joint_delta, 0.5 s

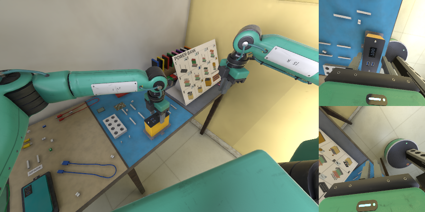R joints 105 83 -91 120 -81 102 -43, 437 -437 212, 0 0 -100, -99 14 0, 11. L joints 94 1 -96 94 -86 83 -156, 474 -138 104, 0 -1 -100, -93 -37 0, 61. Torso joints 590. Base. Camera 130 -29 559, 65 -23 -73, -33 -94 0

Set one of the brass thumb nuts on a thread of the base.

R500500500500500500501500 L524516523512526522515500 B500500500
